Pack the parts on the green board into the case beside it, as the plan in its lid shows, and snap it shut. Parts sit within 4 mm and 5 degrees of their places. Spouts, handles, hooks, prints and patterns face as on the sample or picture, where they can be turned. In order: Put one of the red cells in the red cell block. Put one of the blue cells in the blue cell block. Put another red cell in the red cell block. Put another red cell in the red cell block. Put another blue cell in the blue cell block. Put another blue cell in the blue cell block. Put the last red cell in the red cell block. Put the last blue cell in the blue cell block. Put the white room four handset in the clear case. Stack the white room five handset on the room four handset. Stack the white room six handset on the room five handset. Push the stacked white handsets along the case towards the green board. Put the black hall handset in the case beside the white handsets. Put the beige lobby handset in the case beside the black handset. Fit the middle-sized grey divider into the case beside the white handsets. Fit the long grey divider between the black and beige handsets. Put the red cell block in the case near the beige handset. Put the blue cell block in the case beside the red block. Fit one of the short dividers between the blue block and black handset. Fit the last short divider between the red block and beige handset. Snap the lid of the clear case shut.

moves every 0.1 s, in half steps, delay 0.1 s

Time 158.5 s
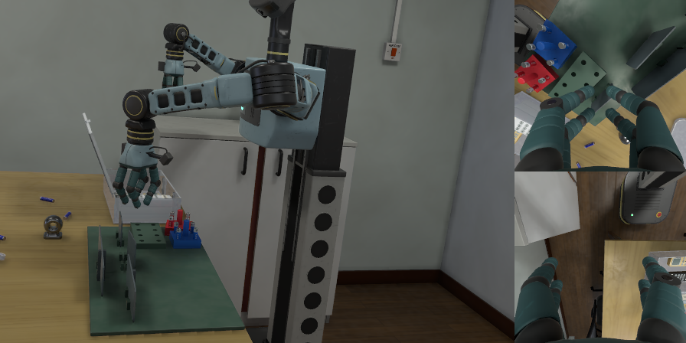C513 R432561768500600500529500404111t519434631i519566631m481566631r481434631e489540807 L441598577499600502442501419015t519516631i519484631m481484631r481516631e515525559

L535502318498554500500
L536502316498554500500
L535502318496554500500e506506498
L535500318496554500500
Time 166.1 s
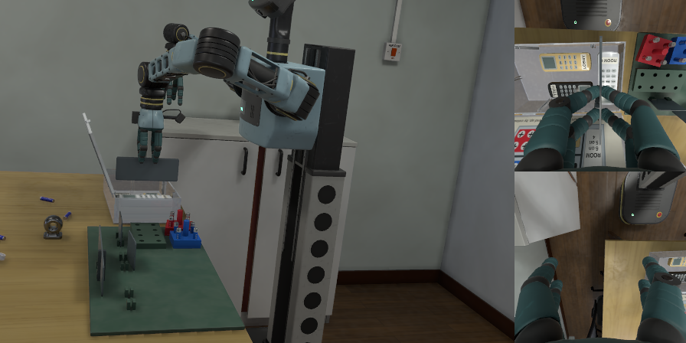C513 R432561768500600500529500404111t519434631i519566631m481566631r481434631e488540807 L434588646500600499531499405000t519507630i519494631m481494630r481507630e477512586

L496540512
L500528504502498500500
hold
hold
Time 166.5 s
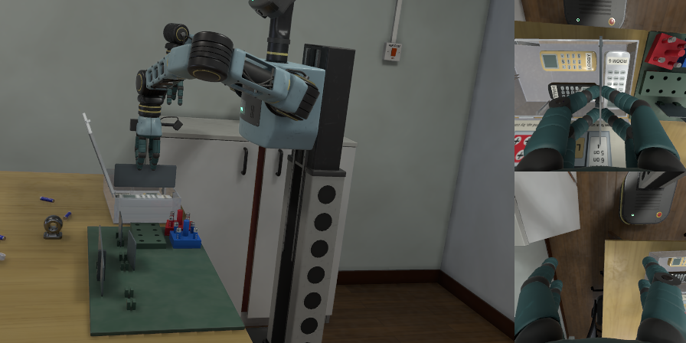C513 R432561768500600500529500404111t519434631i519566631m481566631r481434631e488540807 L434593647500600500532500405000t519507630i519494631m481494630r481507630e475514587

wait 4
L502500498
L504500496
hold
hold
hold
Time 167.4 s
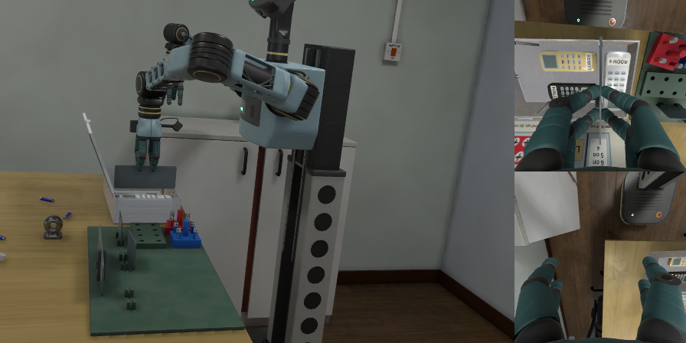C513 R432561768500600500529500404111t519434631i519566631m481566631r481434631e488540807 L434593647500600500532500405000t519507630i519494631m481494630r481507630e475514587

hold
L502500500
L502504500500502500500r500479488
L502510500
L502512500
L502514500
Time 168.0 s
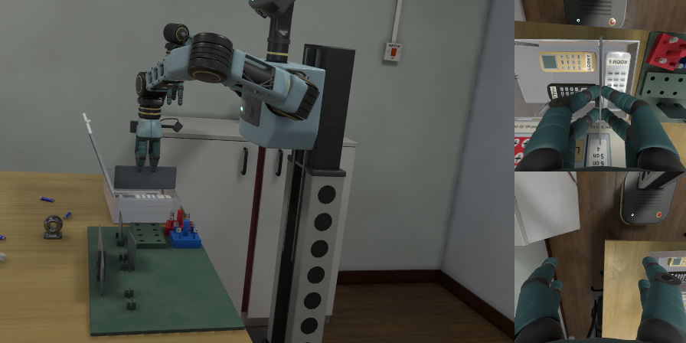C513 R432561768500600500529500404111t519434631i519566631m481566631r481434631e488540807 L434594647500600500532500405000t519507630i519494631m481494630r481507630e475515587

L502514500
L502516498
L502516498
L502516498
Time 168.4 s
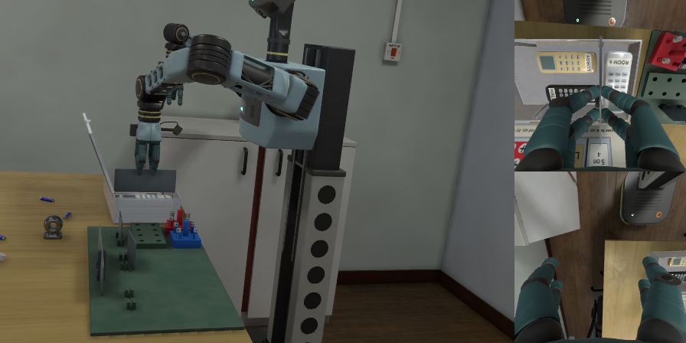C513 R432561768500600500529500404111t519434631i519566631m481566631r481434631e488540807 L434596647500600500532500405000t519507630i519494631m481494630r481507630e474516588

L504518498
L504518500
L504518498
L504518498
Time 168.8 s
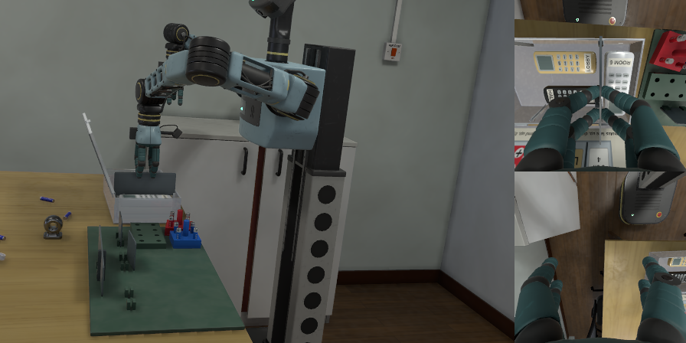C513 R432561768500600500529500404111t519434631i519566631m481566631r481434631e488540807 L434599647500600500532500405000t519507630i519494631m481494630r481507630e474517588

L504518498e496502504
L504518498
L502518500
L502520500
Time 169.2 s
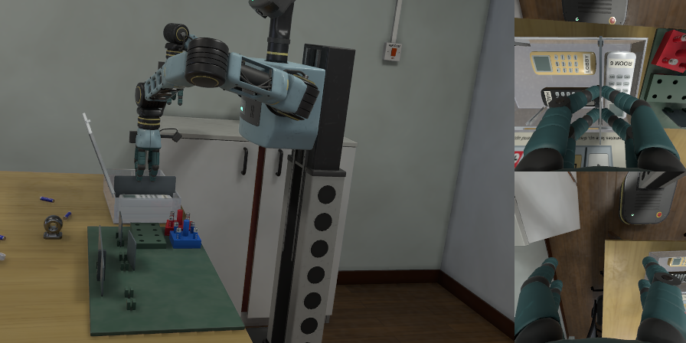C513 R432561768500600500529500404111t519434631i519566631m481566631r481434631e488540807 L434601647500600500532500405000t519507630i519494631m481494630r481507630e473517588

L504520498
L504520498
L504518498
L502518500
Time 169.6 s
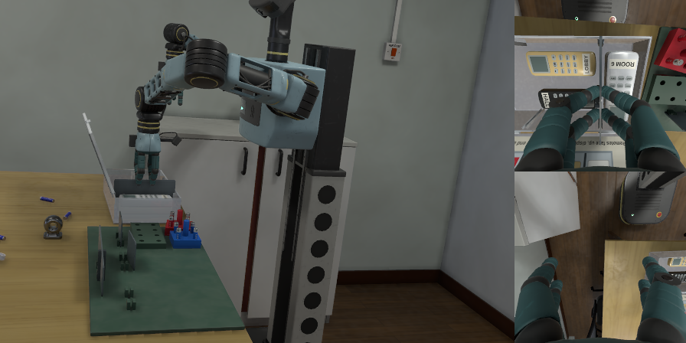C513 R432561768500600500529500404111t519434631i519566631m481566631r481434631e488540807 L434604647500600500532500405000t519507630i519494631m481494630r481507630e473518589

L504518500
L504516500
hold
hold
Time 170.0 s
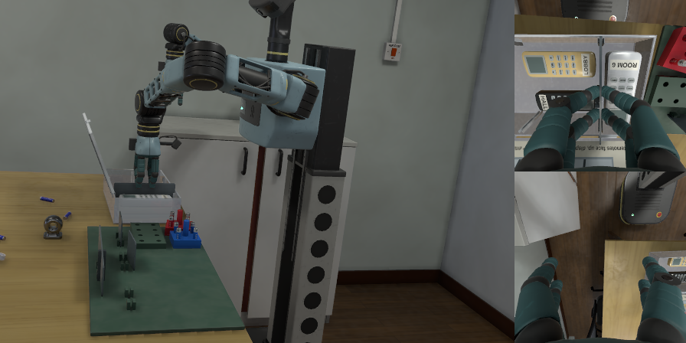C513 R432561768500600500529500404111t519434631i519566631m481566631r481434631e488540807 L434606647500600500532500405000t519507630i519494631m481494630r481507630e472519589

hold
hold
L502498498
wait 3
Lt500486493i500522487m500521488r500482491
Lt500494498i500510496m500509496r500492497
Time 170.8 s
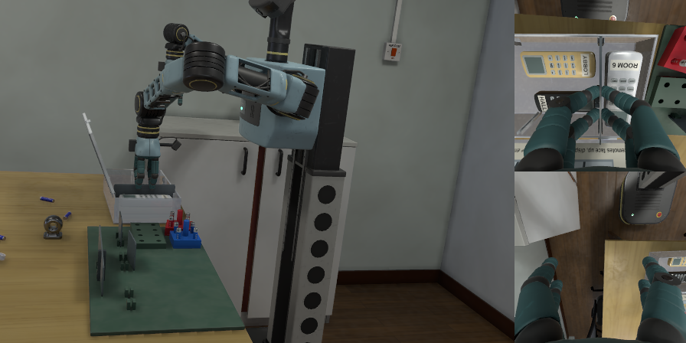C513 R432561768500600500529500404111t519434631i519566631m481566631r481434631e488540807 L434606647500600500532500405000t519507631i519493631m481494631r481507631e472519589

L502500500t500501500i500499500m500499500r500501500
Lt500503500i500497500m500497500r500503500
Lt500504500i500495500m500496500r500504500
Lm500496500
Lm500497500
